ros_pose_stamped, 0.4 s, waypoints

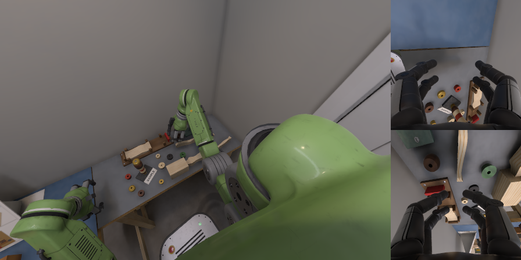R 515 -201 97, 12 39 -91, -97 25 -2, 26, tips 18 -21 146, 18 21 146, -18 21 147, -18 -21 147. L 445 217 96, 49 2 -87, 87 -9 48, 73, tips 18 45 147, 18 -44 147, -18 -44 147, -18 44 147. Base. Camera 94 -45 674, 52 -38 -77, -59 -81 0
right_pose: {position: {x: 0.5148, y: -0.2010, z: 0.0974}, orientation: {x: -0.601, y: 0.772, z: 0.120, w: 0.168}}
right_gripper: {position: 0.0263}
right_thumb: {thumb_x: 0.0184, thumb_y: -0.0214, thumb_z: 0.1463}
right_index: {index_x: 0.0184, index_y: 0.0208, index_z: 0.1465}
right_middle: {middle_x: -0.0184, middle_y: 0.0212, middle_z: 0.1466}
right_ring: {ring_x: -0.0184, ring_y: -0.0213, ring_z: 0.1466}
left_pose: {position: {x: 0.4454, y: 0.2170, z: 0.0956}, orientation: {x: 0.711, y: 0.657, z: 0.193, w: 0.161}}
left_gripper: {position: 0.0730}
left_thumb: {thumb_x: 0.0184, thumb_y: 0.0446, thumb_z: 0.1468}
left_index: {index_x: 0.0184, index_y: -0.0444, index_z: 0.1467}
left_middle: {middle_x: -0.0184, middle_y: -0.0444, middle_z: 0.1467}
left_ring: {ring_x: -0.0184, ring_y: 0.0444, ring_z: 0.1467}
base: {forward: 0.0000, left: 0.0000, turn_left: 0.000}

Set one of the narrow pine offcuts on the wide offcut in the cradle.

right_pose: {position: {x: 0.4901, y: -0.2585, z: 0.0807}, orientation: {x: -0.586, y: 0.785, z: 0.120, w: 0.159}}
right_gripper: {position: 0.0278}
right_thumb: {thumb_x: 0.0184, thumb_y: -0.0220, thumb_z: 0.1464}
right_index: {index_x: 0.0184, index_y: 0.0219, index_z: 0.1467}
right_middle: {middle_x: -0.0184, middle_y: 0.0226, middle_z: 0.1469}
right_ring: {ring_x: -0.0184, ring_y: -0.0226, ring_z: 0.1469}
left_pose: {position: {x: 0.4456, y: 0.2167, z: 0.0956}, orientation: {x: 0.711, y: 0.657, z: 0.193, w: 0.161}}
left_gripper: {position: 0.0731}
left_thumb: {thumb_x: 0.0184, thumb_y: 0.0444, thumb_z: 0.1461}
left_index: {index_x: 0.0184, index_y: -0.0449, index_z: 0.1470}
left_middle: {middle_x: -0.0184, middle_y: -0.0448, middle_z: 0.1470}
left_ring: {ring_x: -0.0184, ring_y: 0.0449, ring_z: 0.1470}
